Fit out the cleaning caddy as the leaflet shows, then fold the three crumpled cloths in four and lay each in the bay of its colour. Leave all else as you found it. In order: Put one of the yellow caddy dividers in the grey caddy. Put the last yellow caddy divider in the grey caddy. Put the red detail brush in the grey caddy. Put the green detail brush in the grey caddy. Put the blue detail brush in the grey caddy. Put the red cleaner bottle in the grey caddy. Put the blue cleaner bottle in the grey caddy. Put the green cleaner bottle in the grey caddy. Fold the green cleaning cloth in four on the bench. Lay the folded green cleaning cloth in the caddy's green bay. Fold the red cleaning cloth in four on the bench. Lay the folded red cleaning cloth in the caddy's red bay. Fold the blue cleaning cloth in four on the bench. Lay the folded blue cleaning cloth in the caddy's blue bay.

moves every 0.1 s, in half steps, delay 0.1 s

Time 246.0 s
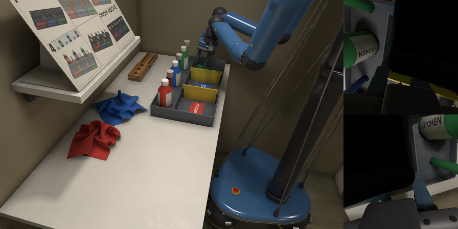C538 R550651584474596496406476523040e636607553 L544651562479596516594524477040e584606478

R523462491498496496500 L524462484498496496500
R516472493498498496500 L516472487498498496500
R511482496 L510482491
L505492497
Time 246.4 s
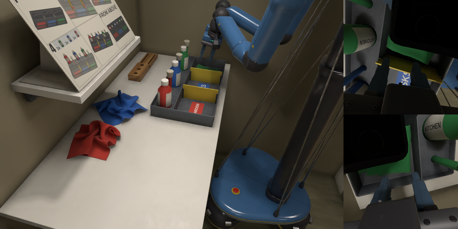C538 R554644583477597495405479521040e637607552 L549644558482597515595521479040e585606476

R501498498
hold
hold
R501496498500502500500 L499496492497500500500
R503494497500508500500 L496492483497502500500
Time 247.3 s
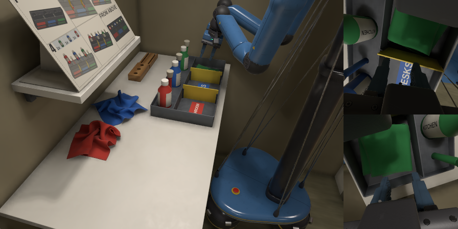C538 R555641581477597497407479531040e638608551 L548641552481597512595521476040e586607473

R511480481502532501500 L486480442491508505500
R509482479500532500500 L486484444493508505500
R505486478497532500500 L487488450495508503500
R504492477496532502500 L487492456496508502500
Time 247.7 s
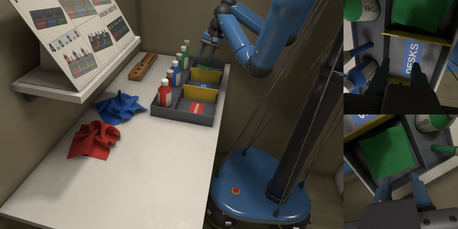C538 R558637577476597504418478552037e641608549 L545637540478597508592524469040e588608466

R502496476493532502500 L488496461496508502500
R502498476492532501500 L487498463499506502500
R500500474492532501500 L488500464500506500500
R502500473490532502500 L488502464500508500500
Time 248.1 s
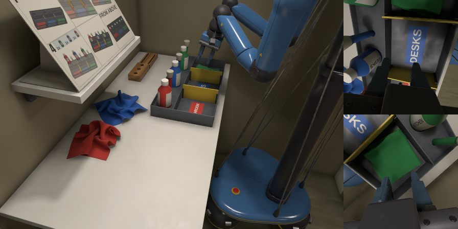C538 R558635571477597506434480572037e643609547 L542636531477597508590524463040e590609461

R500500472492532504500 L488502464500508500500
R500500474492532504500 L488502464500508500500
R500498474490530502500 L488500467500508500500
R502498473490530502500 L488500464500506500500
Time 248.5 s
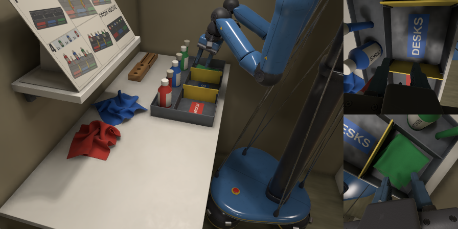C538 R558636566476597505454484587037e645609546 L539636523478597509588524458040e592609455

R500500472492532501500 L488500464500506500500
R499500473492532501500 L490502465500508500500
R500500474490532502500 L487502466502508501500
R500500474490532502500 L488502464500508500500
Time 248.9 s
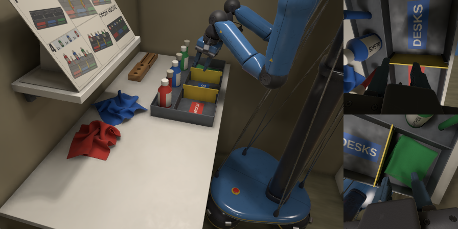C538 R558635560476597505477490597037e645609546 L537636515479597511585524453040e596609451

R500500474490532502500 L490500465500508500500
R500500474492530504500 L490500465500506500500
R501500477493528502500 L490502468500506500500
R501498480494524501500 L490500474500506500500
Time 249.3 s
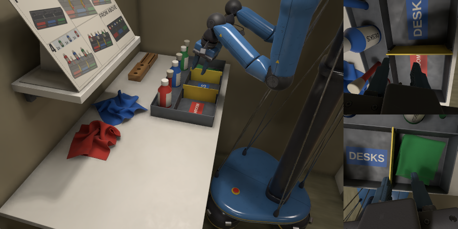C538 R558636554475597504501496600037e647609545 L534637507480597513582524449040e600609448

R502498486494516501500 L493500481
R500500490496510502500 L496500489500502500500
L498500496
hold
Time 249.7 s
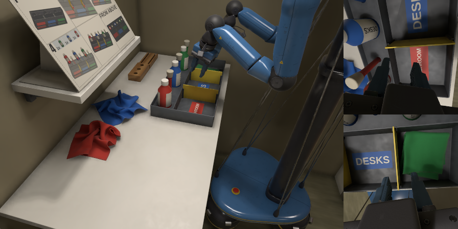C538 R558635551474597504515500599037e647609545 L532637503480597513581524446040e601608448

hold
B500501501
B500506502
B500512505
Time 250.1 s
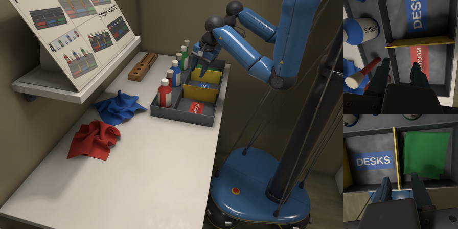C538 R558635550474597504515500599037e647609545 L532637503480597513581524446040e601608447

L498500496 B501519508
B501525510
B500531512
B500536515
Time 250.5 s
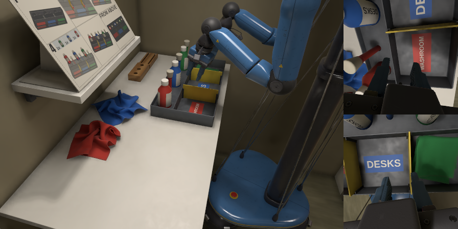C538 R551636541474597503512500599037e642609538 L527637492480597513582524448040e598608440

B501541517
B501545519
B500549520
B500552521
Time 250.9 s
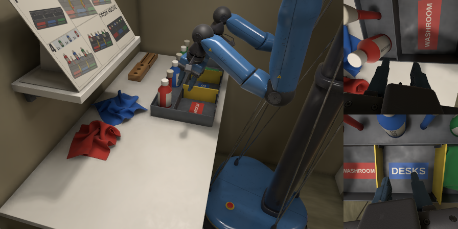C538 R538636520474597502507500600037e629609524 L516637471479597512585524453040e591608424

B500555523
B500557524
B500559525
B501559525
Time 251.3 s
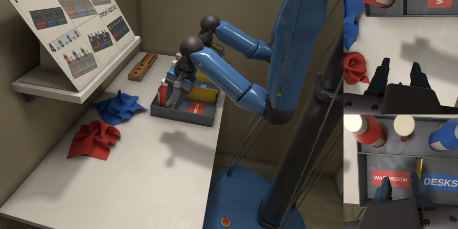C538 R523636492474597500500500600037e614609503 L504637441478597510588524459040e582608400

B501559524
B500559524
B500558524
B500555523
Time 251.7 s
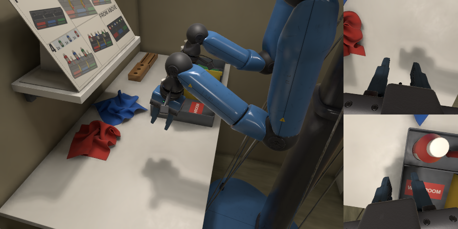C538 R508636462474597498492500600037e598609479 L494637409478597509591524466040e575608374

B500552522
B500549520
B501545518
B501540517
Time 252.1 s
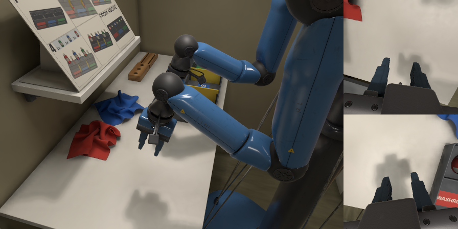C538 R498635434474597496486500599037e586609457 L487637381477597507593524472040e570608351

B501535515
B501530512
B500524510
B500517508
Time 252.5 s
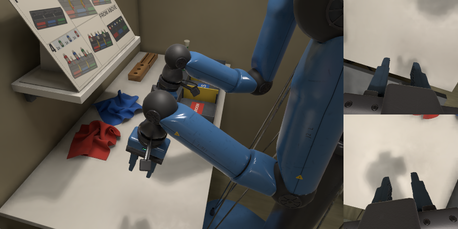C538 R492636416475597495482500598037e578609441 L483637362477597506594524476040e567608334

B500511505
B500505502
hold
hold
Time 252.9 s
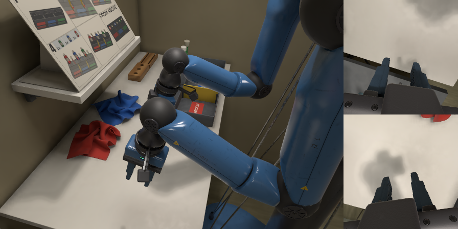C538 R491635410475597495480500598037e576609436 L483637357477597506594524477040e566608329

hold
hold
hold
R491506498500502500500
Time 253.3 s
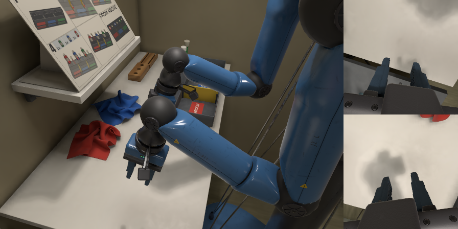C538 R491635411474597495480500598037e576609436 L483637357477597506594524477040e566608329

R482514500500506500500
R465524502500510503500
R450536500500514503500
R436546499500518503500
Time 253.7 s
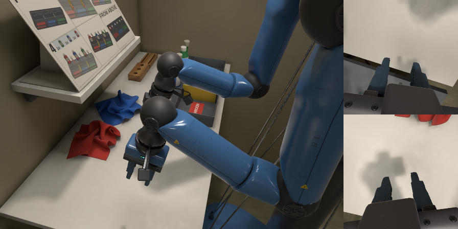C538 R485640411473596496486500599037e574609435 L483637357477597506594524477040e566608329

R429550498499520504500
R426552498499522504500
R426552501499522504500
R429548501500520503500
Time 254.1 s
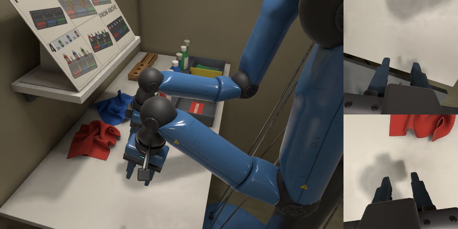C538 R469651411471596500501500600037e564607432 L483637357477597506594524477040e566608329

R433544502500518503500
R439540501499516502500
R443536502500514500500
R446534502501514498500
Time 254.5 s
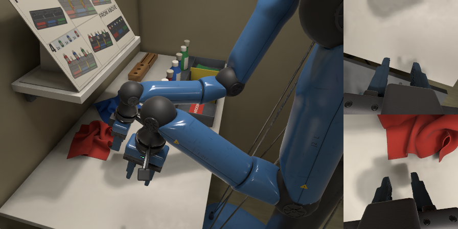C538 R455661411471596504515500599037e551604429 L483637357477597506594524477040e566608329

R451532503500512497500
R458530504498510499500
R466528503500508500500
R477526502500504500500
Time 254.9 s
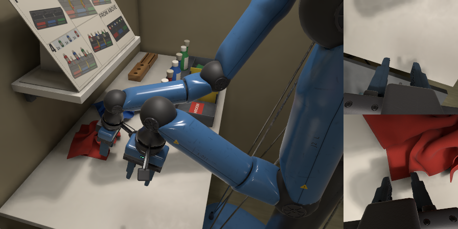C538 R445668412473596507523500597037e538597427 L482637357477597506594524477040e566608329

R486522501
R490520502
R493516502
R496510502
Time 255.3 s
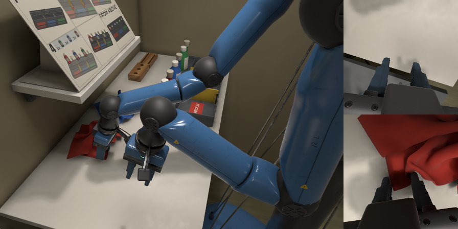C538 R442674412473596507524500597037e532594426 L483637357477597506594524477040e566608329

R497508500
R500504500500500500497
R503504500500500500496
R503504500500500500509
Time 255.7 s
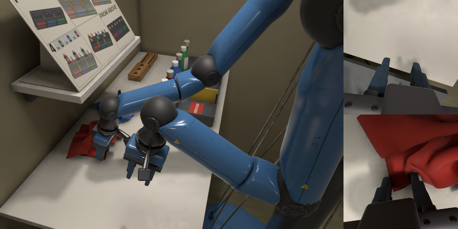C538 R441674412473596507524500597037e531593426 L483637357477597506594524477040e566608329

hold
R502504501
hold
hold
R503500500501500498497
